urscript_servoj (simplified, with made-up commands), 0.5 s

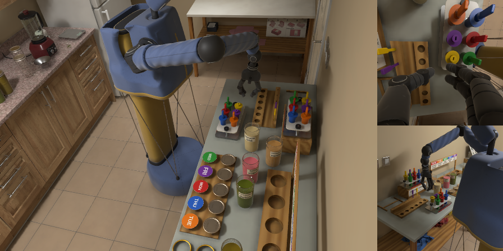R joints 114 13 -112 113 -66 22 -2, 601 64 198, -12 -3 -99, -97 -19 12, 24, tips 0 -24 177, 15 22 178, -15 23 178. Torso joints 697. Base. Camera 1188 -1380 1397, -44 59 -68, 86 50 -11
servoj([1.9874, 0.2206, -1.9623, 1.9771, -1.1557, 0.3788, -0.0380])
rq_move(215)
set_thumb([0.000, -0.024, 0.177])
set_index([0.015, 0.022, 0.178])
set_middle([-0.015, 0.023, 0.178])
set_torso([0.697])
set_base([0.000, 0.000, 0.0000])

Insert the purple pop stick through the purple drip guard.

servoj([1.9803, 0.1237, -2.0507, 1.7502, -1.1224, 0.4391, -0.5448])
rq_move(214)
set_thumb([0.000, -0.024, 0.176])
set_index([0.015, 0.023, 0.178])
set_torso([0.698])
